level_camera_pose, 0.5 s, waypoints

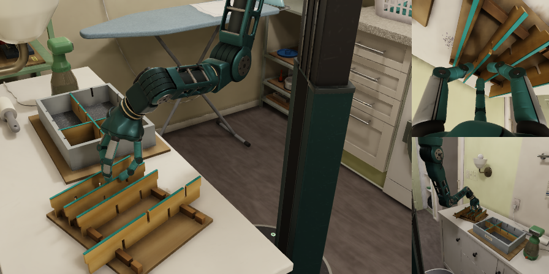R -220 597 837, -26 91 -31, 76 0 -65, 31, tips 0 -24 153, 20 12 153, -20 12 152. Base. Camera 689, 0 51 86, 100 0 0
R445649459474591469576500435031t500500500i500500500m500500500 B500500500

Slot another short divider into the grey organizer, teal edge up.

R445656459473591470575501434014t500509500i491495500m507496500
